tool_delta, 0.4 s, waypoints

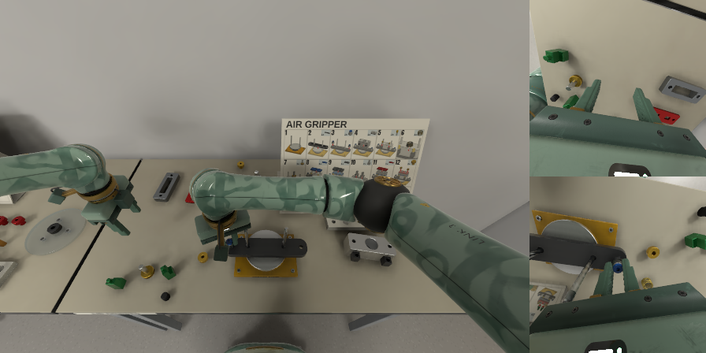R -90 504 231, 0 100 0, -93 0 -37, 17. L -361 491 286, 0 100 1, 0 -1 100, 59. Base. Head 0 48. Camera 593, 0 74 67, 100 0 0

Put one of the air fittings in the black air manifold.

R500499501500500604483 L500500500 B500500500
